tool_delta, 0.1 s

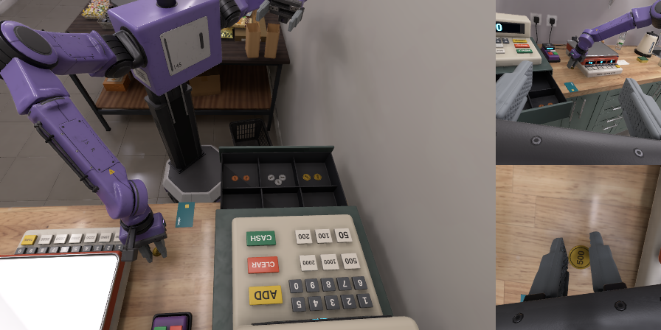R -213 652 148, 12 94 -32, -94 0 -34, 26. L 98 316 744, -44 7 -90, -90 -3 44, 94. Camera 709, 4 83 56, 100 -5 0

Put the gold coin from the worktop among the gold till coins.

R499496489502500498499 L500500500
